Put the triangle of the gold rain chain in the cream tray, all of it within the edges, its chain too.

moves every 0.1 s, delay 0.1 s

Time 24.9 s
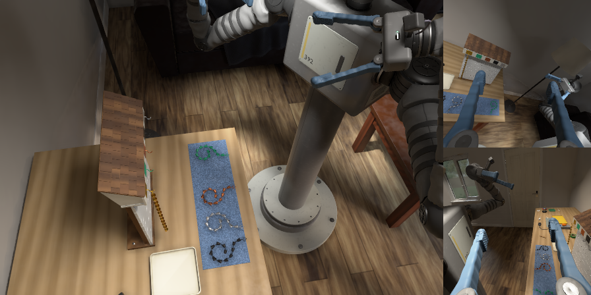C554 R501632461538507408408493461124e481711531 L542611390407529521507458591124e607653319

hold
L498502499
L494506497499500500493
L487513493498499499500
L478521488496499498492
L469530483495498496500
L461537479494497496492
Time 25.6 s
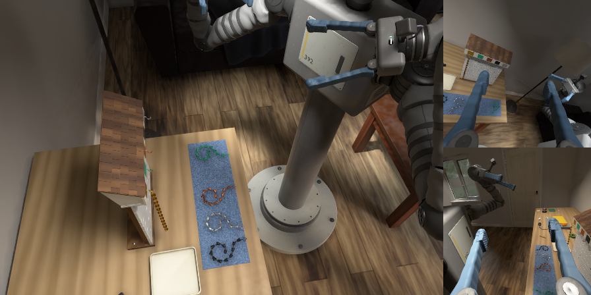C554 R501632461538507408408493461124e481711531 L539615388407530520507460591109e607656319

L457543476493497496500
L454546475493497496492
L453547474492497496500e500529504
L452547474492497495492
L452547474492497495500
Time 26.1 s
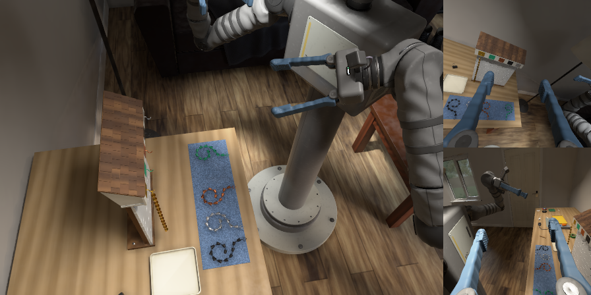C554 R501632461538507408408493461124e481711531 L522631379408537514502468595093e609667320

L452547474492496495492
L452547473492496496500
L452547474492496496492
L453547473492497496500
L453547473492497495492
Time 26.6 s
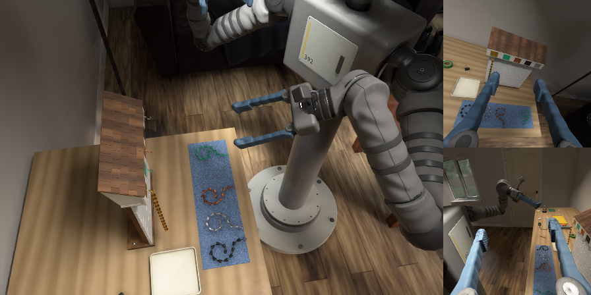C554 R501632461538507408408493461124e481711531 L503649369411544506496479598069e607675322

L452547474492497495500
L452547474492497495493
L452546474492496496500
L452546474492496496492
L455543475492497496500
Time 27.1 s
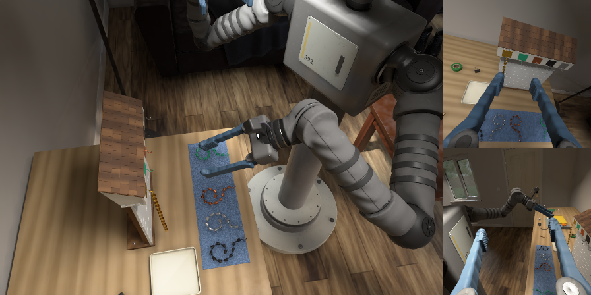C554 R501632461538507408408493461124e481711531 L484668358414551498491489599054e600681325

L459539477493497496500
L468531482494498497500
L476523487496498498500
L485514492
L492507496498499500500
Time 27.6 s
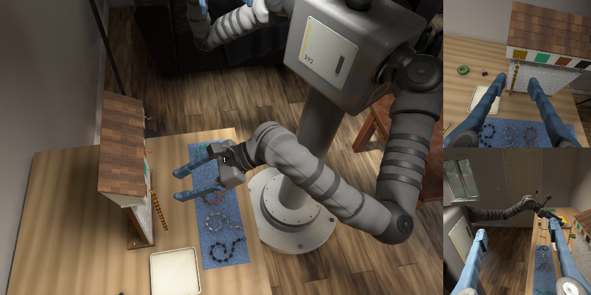C554 R501632461538507408408493461124e481710531 L469682350417555490488499599046e592685329

hold
hold
hold
L497502500500500500493
L492505499500500500489
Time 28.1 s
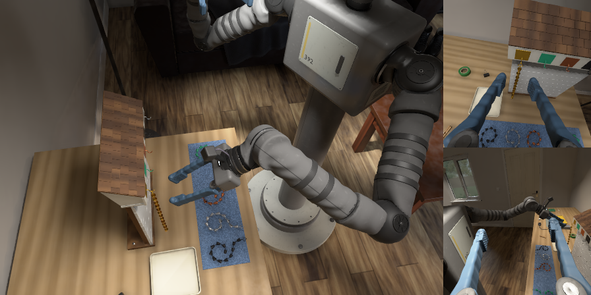C554 R501632461538507408408493461124e481711531 L467684349417554489487500599046e591685329

L484510499
L477515499501500500485
L473518499
L472519498500499501495
L476516499
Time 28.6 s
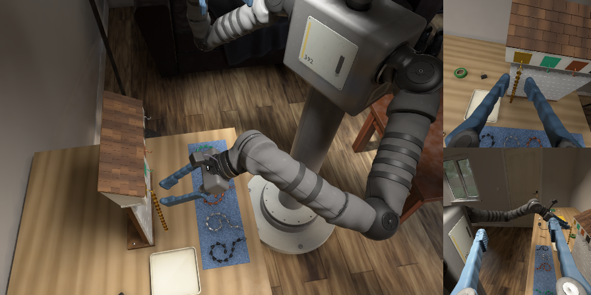C554 R501632461538507408408493461124e481711531 L460689348417555489487499599030e587687332

L482512499
L489507500
L495503500500500500500
hold
L499500500500500500478
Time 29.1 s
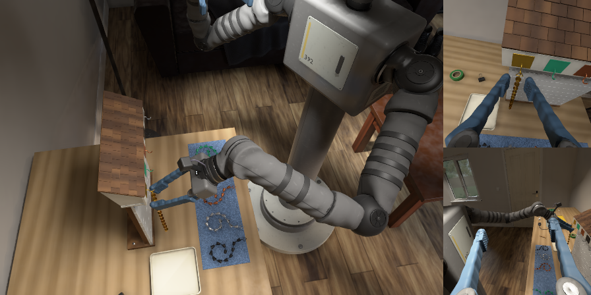C554 R501632461538507408408493461124e481711531 L454693348417554489486500599030e583690335

hold
hold
hold
hold
hold
hold
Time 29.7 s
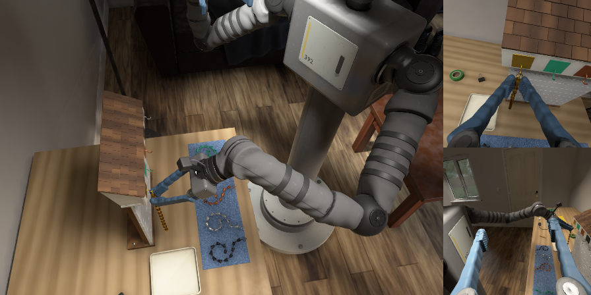C554 R501632461538507408408493461124e481711531 L454693348417554489486500599009e582689335

hold
L502498500
L505496500
L509493501
L512491502
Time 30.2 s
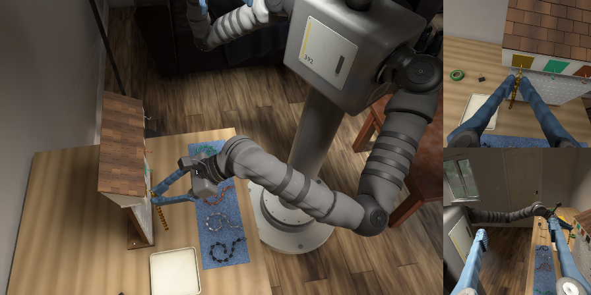C554 R501632461538507408408493461124e481711531 L454692348417554488486500599009e583689335

L512489502
L512486502
L509484501
L506481501
L503480501
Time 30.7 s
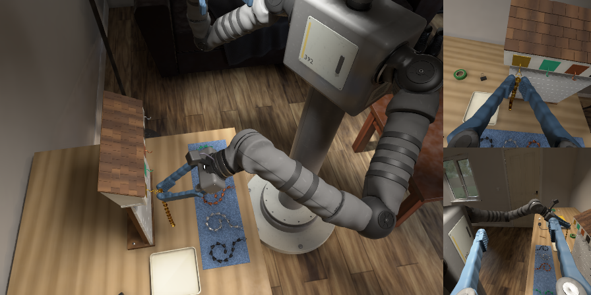C554 R501632461538507408408493461124e481711531 L459687349417554488486500599009e585687332

L502479500e499479492
L503479500e501474490
L505479500e503475490
L506482501
L505487501
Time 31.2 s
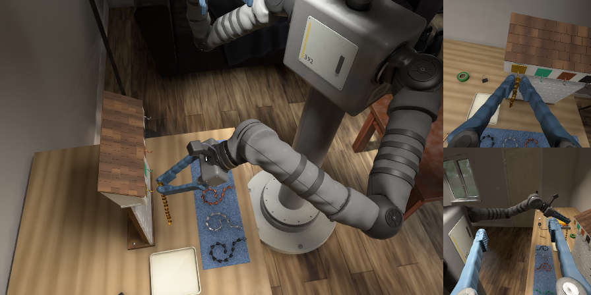C554 R501632461538507408408493461124e481711531 L460679349417554488486500599009e585679329

L504492501
hold
hold
hold
hold
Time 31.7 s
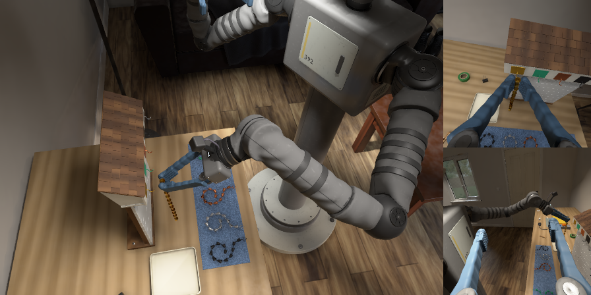C554 R501632461538507408408493461124e481711531 L461676349417554489486500599009e586677328

hold
hold
hold
hold
hold
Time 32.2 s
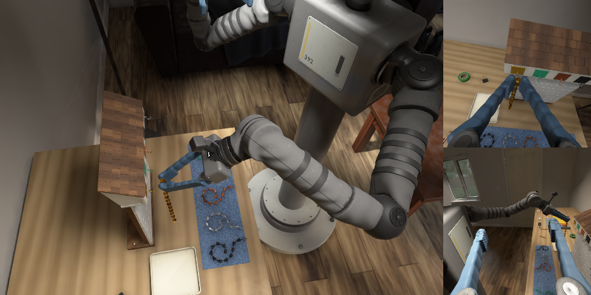C554 R501632461538507408408493461124e481711531 L462676349417554489486500599009e586677328

hold
hold
hold
hold
hold
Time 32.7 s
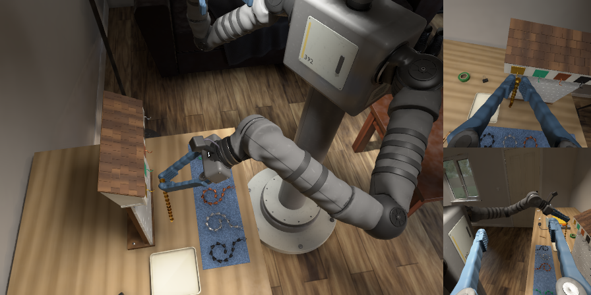C554 R501632461538507408408493461124e481711531 L462676349417554489486500599009e586677328

hold
hold
hold
hold
hold
